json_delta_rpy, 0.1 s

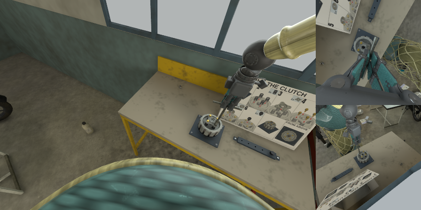R 538 -228 280, 0 1 -100, -97 25 0, 8. Base. Camera 125 12 728, 63 10 -77, 16 -99 0

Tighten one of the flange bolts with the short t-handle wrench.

{"arm": {"rotation": {"roll": 0.2, "pitch": -0.1, "yaw": -11.5}, "grip": 0.00}}
